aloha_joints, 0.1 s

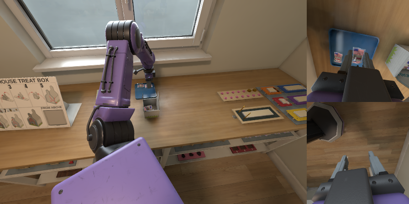R joints 126 76 71 126 -33 -121 21, 390 -286 218, 0 -1 -100, 94 -34 0, 60. L joints 144 38 -34 82 9 -56 -54, 409 629 76, 1 0 -100, -41 -91 -1, 32. Torso joints 669. Base. Head 58 49. Camera 92 66 622, 35 56 -75, 84 -54 0
[2.509, 0.656, -0.594, 1.431, 0.155, -0.970, -0.949, 0.34, 2.199, 1.320, 1.231, 2.200, -0.568, -2.111, 0.371, 0.64, 0.669, 0.000, 0.000, 0.000, 1.006, 0.852]

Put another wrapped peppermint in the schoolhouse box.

[2.724, 0.473, -0.701, 1.802, 0.136, -0.848, -0.955, 0.01, 2.198, 1.321, 1.231, 2.201, -0.571, -2.108, 0.369, 0.64, 0.670, 0.000, 0.000, 0.000, 1.005, 0.852]
